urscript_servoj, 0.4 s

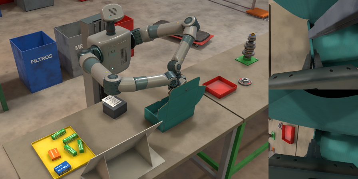R joints 97 21 -97 88 -76 52 -108, 687 75 103, 14 56 -82, -11 -81 -57, 0. L joints 116 23 -126 112 82 -54 83, 630 94 34, 33 -4 -94, -13 -99 -1, 9. Torso joints 573. Base. Camera 1546 -1243 1266, -58 57 -57, 70 71 -1
servoj([1.6969, 0.3668, -1.6876, 1.5304, -1.3302, 0.8992, -1.8810]) # right
rq_move(255) # right
servoj([2.0223, 0.3989, -2.2047, 1.9549, 1.4291, -0.9500, 1.4447]) # left
rq_move(237) # left
set_torso([0.573])
set_base([0.000, 0.000, 0.0000])

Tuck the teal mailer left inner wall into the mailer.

servoj([1.6765, 0.3632, -1.6961, 1.5287, -1.3483, 0.8823, -1.8808]) # right
rq_move(246) # right
servoj([2.0220, 0.4009, -2.2042, 1.9561, 1.4270, -0.9481, 1.4462]) # left
rq_move(239) # left
set_base([0.000, 0.000, 0.0002])
